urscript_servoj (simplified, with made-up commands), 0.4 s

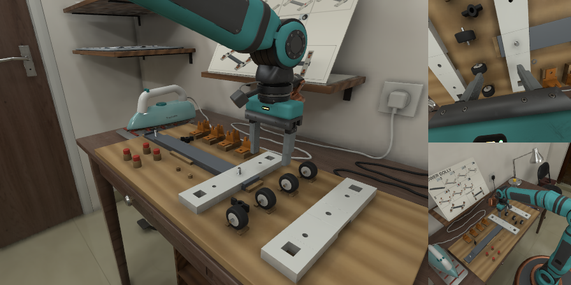R joints -11 -2 114 0 68 -11, 600 104 851, 0 1 -100, -36 93 0, 73. Camera 315 -322 1084, 32 87 -38, 94 -35 -2
servoj([-0.1872, -0.0434, 1.9916, 0.0060, 1.1873, -0.1859])
rq_move(85)

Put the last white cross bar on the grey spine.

servoj([0.0101, 0.0180, 1.9244, 0.0026, 1.1943, -0.3819])
